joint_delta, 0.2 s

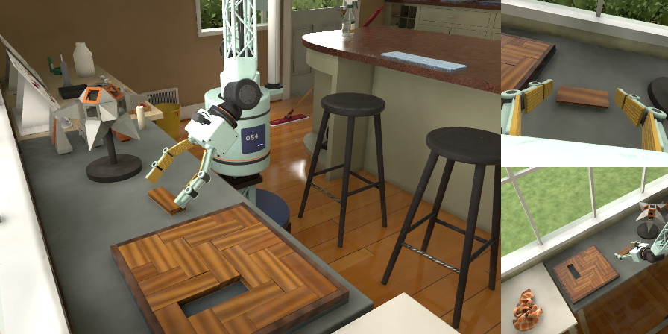R joints 30 42 122 67 -43 161, 609 -578 41, 8 -77 -63, -99 -10 0, 155. Torso joints 17. Base. Camera 1561 -887 581, -77 47 -44, 53 85 -2

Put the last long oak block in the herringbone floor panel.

R500505500495499506500 B500500500
